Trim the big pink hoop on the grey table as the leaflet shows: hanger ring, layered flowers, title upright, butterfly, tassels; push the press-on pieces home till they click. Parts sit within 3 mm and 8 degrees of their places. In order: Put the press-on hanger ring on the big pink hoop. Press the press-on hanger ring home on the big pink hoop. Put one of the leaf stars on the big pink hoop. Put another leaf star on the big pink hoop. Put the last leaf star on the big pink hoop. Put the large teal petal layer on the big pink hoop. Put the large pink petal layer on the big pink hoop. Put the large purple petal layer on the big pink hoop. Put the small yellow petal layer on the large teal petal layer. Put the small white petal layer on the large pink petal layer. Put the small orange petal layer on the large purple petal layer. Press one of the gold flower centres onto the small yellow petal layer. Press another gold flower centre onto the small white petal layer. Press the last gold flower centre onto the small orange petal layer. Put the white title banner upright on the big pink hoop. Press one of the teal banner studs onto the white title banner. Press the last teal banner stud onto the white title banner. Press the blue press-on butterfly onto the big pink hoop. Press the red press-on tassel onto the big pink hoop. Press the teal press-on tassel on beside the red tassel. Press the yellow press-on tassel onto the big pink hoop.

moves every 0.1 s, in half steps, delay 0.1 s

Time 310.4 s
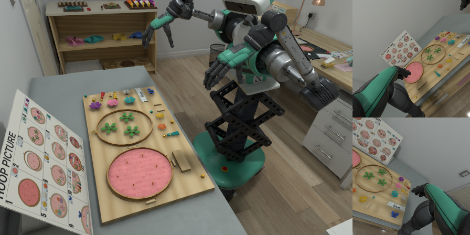C538 R486600504500600500403500477096t515488623i521606624m504606625r487607622l472604602e513581590 L543593420500600499597500523096t515512623i521394624m504394625r487393622l472396602e628603425

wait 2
Ri501500500r500489501l500498501
Ri502500500m501500500r500458494l502476507
Ri502500500m502500500r502437467l506446496
Rm502500500r503450448l507439468
Rr502477457l505462455
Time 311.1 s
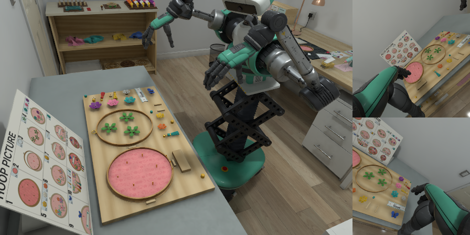C538 R486600504500600500403500477096t515488623i523605624m505606625r488562613l474576609e513581590 L543593420500600499597500523096t515512623i521394624m504394625r487393622l472396602e628603425

Rl501489465
Rl500500486
Rr500500498l500502495 Lm500501500r500501500
Rr500500498l500501497 L500498500t500494501i500506501m500506500r500506500l500504502
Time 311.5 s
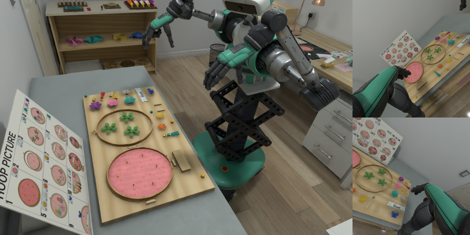C538 R486600504500600500403500477096t515488623i523606624m506606625r490539570l478538563e513581590 L543593420500600499597500523096t515512623i521394624m504394625r487393622l472396602e628603425

Rr500500498 L500494500t500489501i500511501m500512500r500512500l500509504
Rr500500498l501500499 Lt500488501i500512501m500512500r500512500
Rl501500499 Lt500487500i500512500m500512500r500512500
Lt500488500i500511500m500512500r500512500l501506503
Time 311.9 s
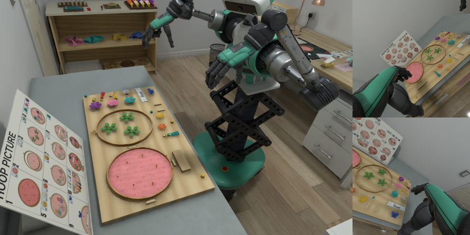C538 R486600503500600500403500477096t515488623i523606624m506606625r490539568l478539560e513581590 L543592420500600499597500523082t515502624i521405626m504405625r488404622l472403606e628603425

Rr500501499 Lt500488500i500511500m500512500r500512500l501510503
Lt500488500i500511500m500512500r500512500l501515502
Rr500501499 Lt500489500i500511500m500512500r500512500l500514501
Lt500490500i500512500m500512500r500512500l500511500
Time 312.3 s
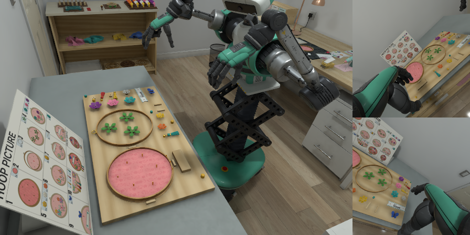C538 R486600503500600500403500477096t515488623i523606624m506606625r490540567l479539560e513581590 L543592420500600499597500523053t515487624i521419626m504419625r488419622l473415609e628603425

L495500503t500491500i500513500m500512500r500512500l500512500
L491502504500500502500t500491500i500513500m500512500r500512500l500511500
L488504505500498502500t500490500i500506500m500505500r500505500l500511500
L484504506500498502500t500494500i500503500m500502500r500505500l500505500e494502499
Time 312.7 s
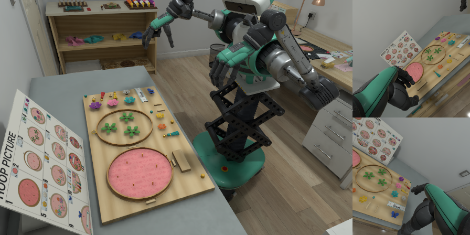C538 R486600503500600500403500477096t515488623i523606624m506606625r490540566l479539560e513581590 L542593421499600499597501523025t515475625i521435626m504435626r488435622l473431609e628602425

L480504507499498504500t501492498i500507498m500503499r500502500l500503500
Re502502500 L477506509499498504500t500500499i500502500m500502500l500501500e488506497
Re502498500 L474506512499498504500t500497499i500502499e486506497
Re502500500 L472506513499498506500t501485496i500507498m500503499e486504497
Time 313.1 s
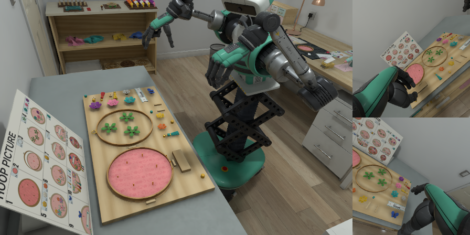C538 R486600503500600500403500477096t515488623i523606624m506606625r490540566l479539560e513581589 L538594422497600499597503524011t516467623i521442625m504439625r488439622l472437609e626603424

L469506515499498506500t499499501i500499500m500501500
L467506514498498508500t500496499i500502499m500503499
L465506516498498508500t499508503i500495502m500499501
L464506520498498508500i500497501
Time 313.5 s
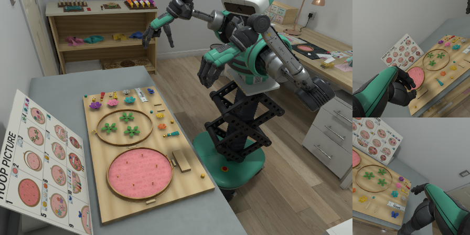C538 R486600503500600500403500477096t515488623i523606624m506606625r490540566l479539560e513581589 L532595425493600498596507526005t515462623i521443624m504441625r488439622l472437609e624603424

L464506520496498507500
L466506520496498507500e492490498
L466504520496496509500e492490498
L468504521496496509500e494490499
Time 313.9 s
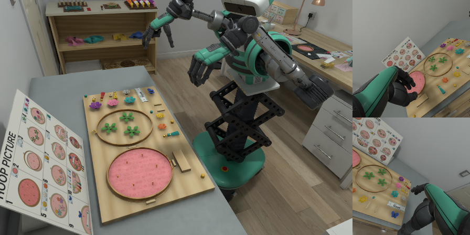C538 R486600503500600500403500477096t515488623i523606624m506606625r490540566l479539560e513581589 L524597429488599495595513527012t515467625i521440625m504440626r488439622l472437609e621600423

L470504519496498509500e494490499
L471504517496498509500e494492499
L473504516495498511500e494494499
L475504516495496511500e494496499
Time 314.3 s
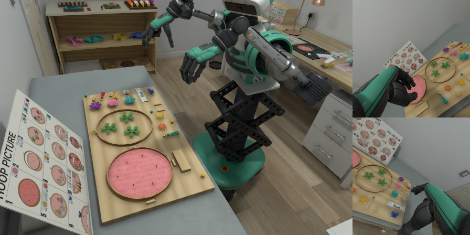C538 R486600503500600500403500477096t515488623i523606624m506606625r490540566l479539560e513581590 L517598432482598492594520528012t515467625i521440625m504440626r488439622l472437609e620598423

L480504513496496509500e496496499
L482506512496498509500e496498499
L483504510496498509500e498498500
L485504509498498510500e498502500
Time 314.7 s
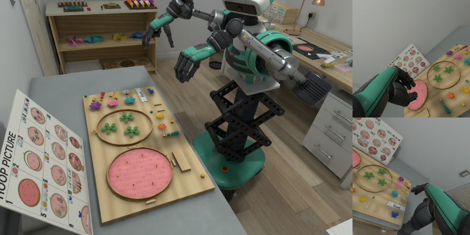C538 R486600503500600500403500477096t515488623i523606624m506606625r490540566l479539560e513580590 L511599435475596488591528530012t515467625i521440625m504440626r488439622l472437609e619597423

L488504507498498508500
L490506506498498508500
L490506506500498508500
R502498500 L493506504500498508500e504504501
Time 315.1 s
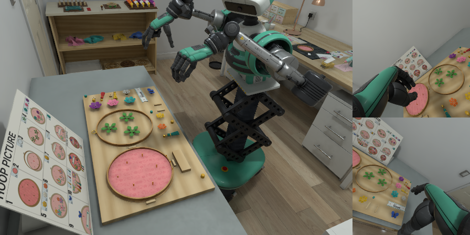C538 R486600503500600500403500477096t515488623i523606624m506606625r490540566l479539560e513581590 L508600437469594485589534530012t515467625i521440625m504440626r488439622l472437609e618597423

L495506503500498506500e504504501
L495504503500500506500e504504501
L495504503501500504500e502506499
L497504503501500504500e502504499
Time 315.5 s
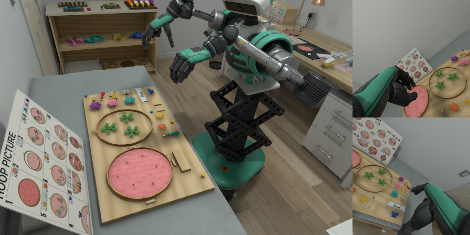C538 R486600503500600500403500477096t515488623i523606624m506606625r490540566l479539560e513580590 L507601437465592485587538531012t515467625i521440625m504440626r488439622l472437609e619598423

L497504503e502504499
L500502502499498504500e502502499
L500502502e502504499
Le502502499
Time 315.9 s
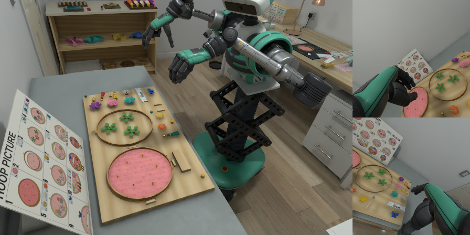C538 R486600503500600500403500477096t515488623i523606624m506606625r490540566l479539560e513581590 L506602438462592485586540532012t515467625i521440625m504440626r488439622l472437609e619599423

Le500502500
Le502500499
Le502502499
Le500502498
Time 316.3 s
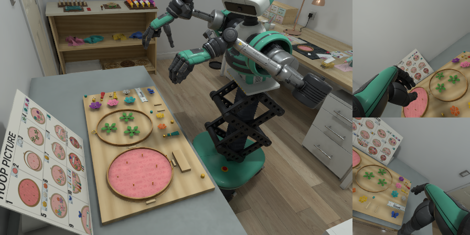C538 R486600503500600500403500477096t515488623i523606624m506606625r490540566l479539560e513581590 L506602438462591485585541532012t515467625i521440625m504440626r488439622l472437609e619599423

hold
hold
R499506520500492502500t500502501i500495501m500498500e495498534 L501500496
R497516543497484503500t500507501i500489501m500492500 L504500493502498500500
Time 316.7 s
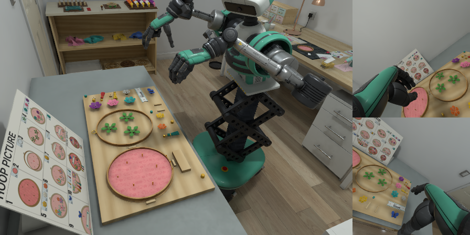C538 R486600504500600500403500476096t515488623i523605624m506606625r490540566l479539560e513581590 L506602438462591485585541532012t515467625i521440625m504440626r488439622l472437609e619599423

R494524571495474505500t500511501i500486501m500488500
R492530589494468509500t500513501i501488500m500488500 L502498500
R491534599494464509500t500512500i501489500m500488500
R491536599494462507500t500512500i500489500m500488500
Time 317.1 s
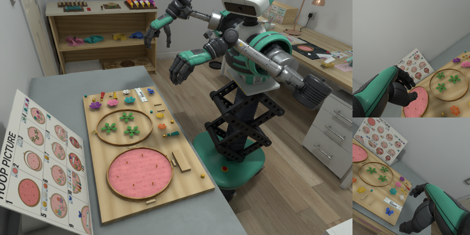C538 R484606519495600496410493458075t515501625i524589626m506593625r490540566l479539560e511586609 L506602437462591486585541533012t515467625i521440625m504440626r488439622l472437609e620600423

R491536599494462507500t500512500i500488500m500488500
R491538599494464509500t500512500i500488500m500488500
R491536599494464509500t500511500i500488500m500488500
R491536597494464507500t500510500i500487500m500488500
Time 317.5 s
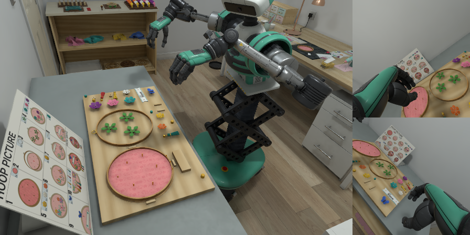C538 R482614540490599489425486435045t515515625i524574626m506578625r490540566l479539560e518597637 L506602437462591486585541533012t515467625i521440625m504440626r488439622l472437609e620600423

R492532589496466507500t500509500i500494500m500488500
R493528575496470507500t500510500i500494500m500495500
R494520554497478503500t500506500m500495500
R497512534498488501500t500504500m500497500
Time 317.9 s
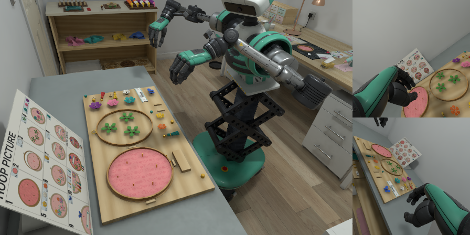C538 R481620557488598483443479420023t515527625i524564626m506566625r490540566l479539560e532604657 L506602437462591486585541533012t515467625i521440625m504440626r488439622l472437609e620600423

R498506516498494501500t500503499i500497499m500498499
R499502506500498500500t501513497i499494498m500494498r500500497l500500498
Rt500502499i500499499m500499499r500500499l500499500
Rt500507498i499497499m500496499r500500498l500500499
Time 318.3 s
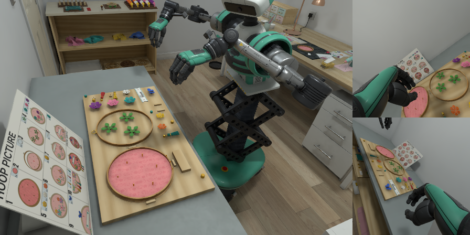C538 R480621561488598482447478418009t516535623i523559624m506561624r490540565l479539559e537604660 L506602437462591485585541533012t515467625i521440625m504440626r488439622l472437609e620600423

Rt499495501i500504501m500502501r500500501l500500501
B502505500
B505514500
Rt500498501 B508524500
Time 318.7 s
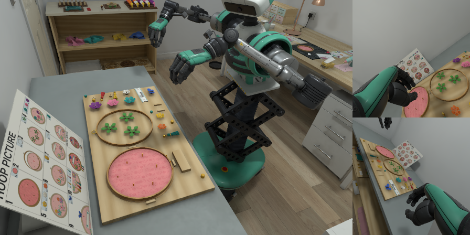C538 R480621560488598482447478418014t515532624i523562625m506562625r490540566l479539559e536604660 L506601437462591485585541533012t515467625i521440625m504440626r488439622l472437609e620600422

B511533500
B515541500
B517549500
B519555500
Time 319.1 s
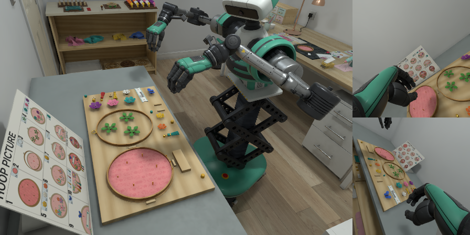C538 R478621543488598482447478418016t515531624i523562625m506562625r490540566l478539559e535604646 L505602420462591485585541533012t515467625i521440625m504440626r488439622l472437609e618600408

B521560499
B522563500
B522565500
B523565500
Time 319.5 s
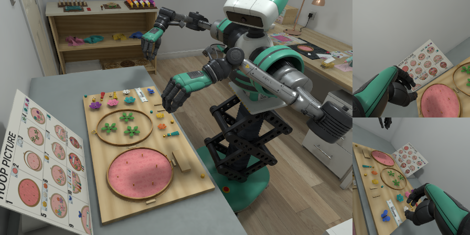C538 R476621516488598482446478418016t515531624i523562625m506562625r490540566l478539559e532604619 L502602392462591485585541533012t515467625i521440625m504440626r488439622l472437609e616600382

B523564499
B521560500
B519556500
B517550500
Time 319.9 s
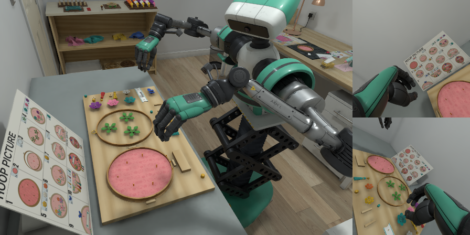C538 R472621488488598482446479418016t515531624i523562625m506562625r490540566l478539559e529604591 L498602364462591486585541533012t515467625i521440625m504440626r488439622l472437609e612600354

B515543500
B512534500
B509525500
B505514500
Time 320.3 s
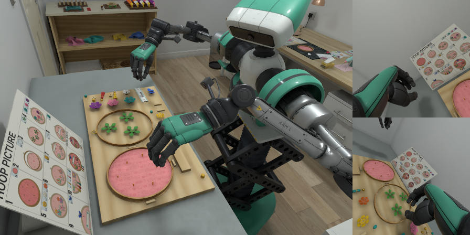C538 R471621470488598483446479418016t515531624i523562625m506562625r490540566l478539559e527604571 L497602346462591486585541533012t515467625i521440625m504440626r488439622l472437609e610600334

hold
hold
hold
hold
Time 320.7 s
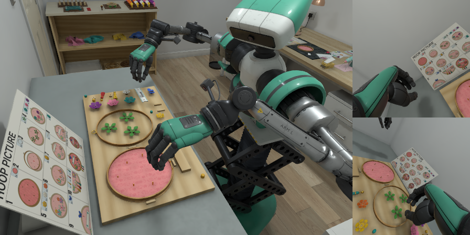C538 R471621468488598482446478418016t515531624i523562625m506562625r490540566l478539559e527604567 L496602345462591485585541533012t515467625i521440625m504440626r488439622l472437609e610600330

hold
R500502498 L499504498
R500518502e491536496 L498516501e494520499
R498536501500500498500e484572492 L497534503500500498500e490544498
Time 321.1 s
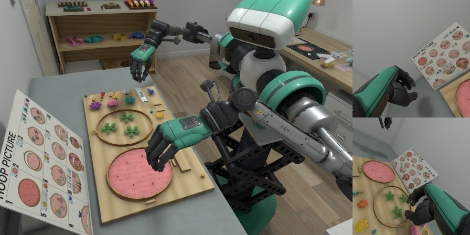C538 R470622468488598482446478418016t515531624i523562625m506562625r490540566l478539559e527604567 L496603344462591486585541533012t515467625i521440625m504440626r488439622l472437609e610600330

R496550499e480590489 L496550501e486564497
R496540499e482580491 L496540499e483572496
R502526499e486566492 L501526502e480572497
R506506501500500502500e492542492 L505504503500502502500e482550497
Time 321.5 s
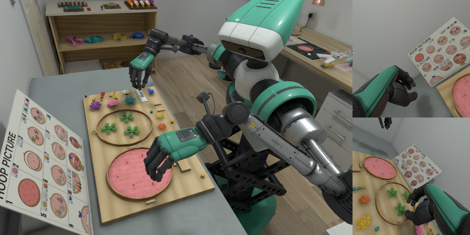C538 R470632468489598482446479418016t515531624i523562625m506562625r490540566l478539559e524620566 L496613344463592486586539534012t515467625i521440625m504440626r488439622l472437609e607612330

Re497514495 Le492520500
R504498501
L502502500
hold
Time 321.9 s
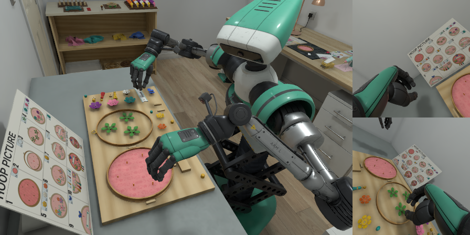C538 R471631468488598482446478418016t515531624i523562625m506562625r490540566l478539559e522626565 L497612344462591485585541533012t515467625i521440625m504440626r488439622l472437609e605619329

R500500500
L500496500
L500494500
L500494500
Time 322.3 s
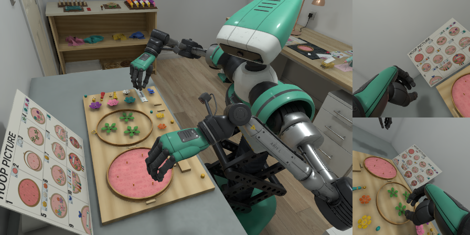C538 R471631468488598482446479418016t515531624i523562625m506562625r490540566l478539559e522626565 L496612344462591486585540533012t515467625i521440625m504440626r488439622l472437609e605619329

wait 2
R500500500
hold
L500500502
L499500504
L496500507500502500500
